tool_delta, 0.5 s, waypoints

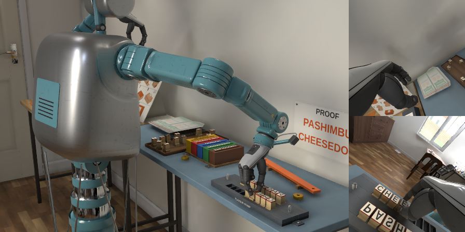R 223 542 1235, 6 99 -14, -88 -2 -47, 5, tips 17 32 124, 17 59 126, 7 45 62. L -173 160 2001, 0 100 0, -77 0 -64, 39, tips 15 -19 124, 24 -74 125, 6 -74 125. Base. Camera 589, -1 24 97, 100 3 0

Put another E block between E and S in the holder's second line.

R499499504498500500503t500497500i499503500m500500500 L500500500500500500499t500500500i500501500m500500500 B500500500
